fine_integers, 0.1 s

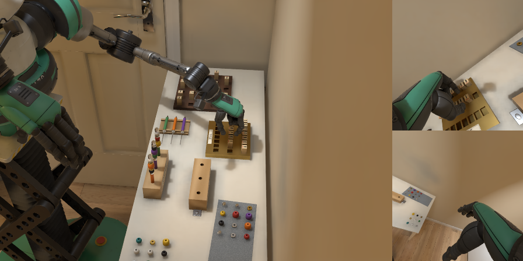R 368 -308 479, -1 0 -100, 100 0 -1, 96, tips 15 -12 123, 21 106 124, 4 106 125, -13 107 122, -28 104 102. L 554 268 71, 0 0 -100, -98 -21 0, 14, tips 15 -27 124, 15 -67 125, 6 -45 70, -10 -41 61, -22 -40 56. Base. Camera 795 -789 1036, -24 71 -66, 95 31 0
36809,-30808,47876,-22151,-22167,78,9600,1497,-1206,12306,2111,10566,12424,396,10633,12532,-1254,10669,12162,-2815,10436,10223,55381,26840,7105,-24383,19764,-60,1369,1519,-2714,12390,1536,-6707,12520,637,-4460,6985,-979,-4100,6057,-2167,-3987,5585,0,0,0

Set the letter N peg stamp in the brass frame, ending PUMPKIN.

36755,-30740,47888,-22158,-22174,85,9600,1492,-1200,12307,2112,10562,12425,393,10631,12533,-1256,10666,12164,-2816,10434,10224,52778,30354,8464,-22468,21934,-71,1444,1537,-2705,12395,1476,-6731,12515,585,-4468,7110,-978,-4003,6574,-2179,-4000,5822,0,5,1
